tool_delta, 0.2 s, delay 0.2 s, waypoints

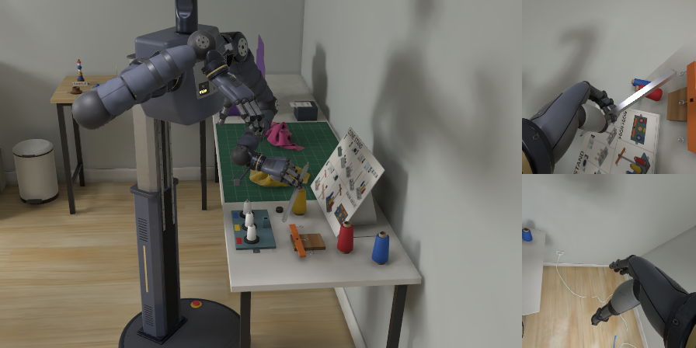R -39 544 1452, 0 100 0, 87 0 -49, 96, tips 15 -12 123, 21 106 124, 4 106 125, -13 107 122, -28 104 102. L 146 929 1907, 78 62 9, -49 51 71, 5, tips 16 -38 124, 24 -58 126, 6 -58 125, -10 -42 56, -22 -42 51. Base. Camera 1903, 1 42 91, 100 -2 0

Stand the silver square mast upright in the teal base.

R499500500 L470532454505459525495t508448458i493533481m498529480r500500500l500500500 B500500500
